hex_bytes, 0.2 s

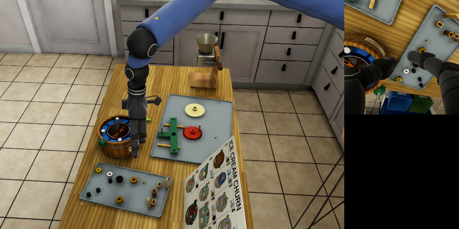R -120 789 753, -6 99 -13, 21 -11 -97, 52, tips 0 -20 177, 15 19 178, -15 90 178. Base. Camera 947, 1 67 74, 100 -1 0

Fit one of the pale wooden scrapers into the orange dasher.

957A478DB761784685A9A800800800800800800800800800800800800
